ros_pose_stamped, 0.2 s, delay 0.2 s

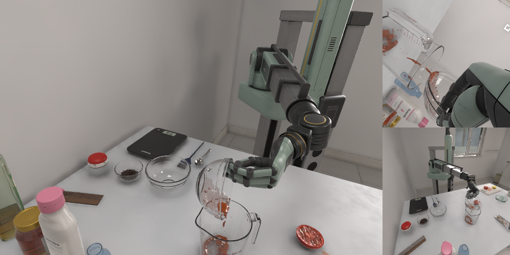R 554 586 197, 91 -41 -11, 38 90 -20, 0, tips 15 40 124, 21 53 125, 4 52 125, -13 55 121. Camera 780 931 499, -31 -84 -45, -94 33 4
pose: {position: {x: 0.5540, y: 0.5861, z: 0.1965}, orientation: {x: 0.082, y: 0.739, z: -0.205, w: 0.637}}
gripper: {position: 0.0000}
thumb: {thumb_x: 0.0154, thumb_y: 0.0397, thumb_z: 0.1241}
index: {index_x: 0.0211, index_y: 0.0529, index_z: 0.1248}
middle: {middle_x: 0.0040, middle_y: 0.0516, middle_z: 0.1254}
ring: {ring_x: -0.0126, ring_y: 0.0551, ring_z: 0.1206}

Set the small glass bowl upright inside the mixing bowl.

pose: {position: {x: 0.5437, y: 0.6011, z: 0.1979}, orientation: {x: 0.026, y: 0.656, z: -0.280, w: 0.700}}
thumb: {thumb_x: 0.0112, thumb_y: 0.0738, thumb_z: 0.1056}
index: {index_x: 0.0189, index_y: 0.0312, index_z: 0.1133}
middle: {middle_x: 0.0047, middle_y: 0.0420, middle_z: 0.1203}
ring: {ring_x: -0.0117, ring_y: 0.0478, ring_z: 0.1171}
